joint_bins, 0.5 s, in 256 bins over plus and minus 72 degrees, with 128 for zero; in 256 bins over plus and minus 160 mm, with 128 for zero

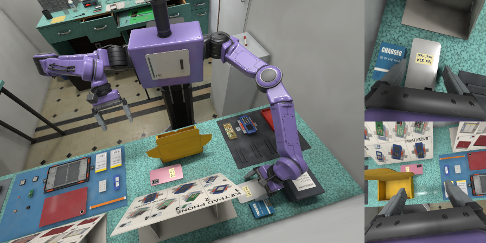R joints 136 77 70 139 65 94 20, 419 -217 306, 48 13 -87, 26 -97 0, 94. L joints 88 37 59 45 123 73 -107, 650 312 31, 10 -45 -89, -98 -22 0, 88. Torso joints 795. Base. Camera 806 66 821, -57 -4 -82, 7 99 -10

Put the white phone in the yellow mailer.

128 128 128 128 128 128 128 255 127 127 128 125 128 129 127 239 128 128 128 128
